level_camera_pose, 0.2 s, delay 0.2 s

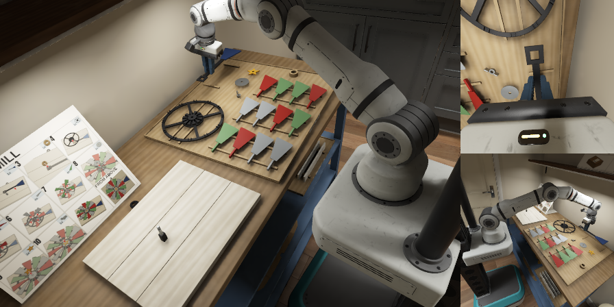R -165 641 1123, -8 99 9, -85 -11 51, 13. Base. Camera 744, -9 70 71, 99 13 0
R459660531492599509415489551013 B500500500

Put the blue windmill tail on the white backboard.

R456657506493599508415489552001
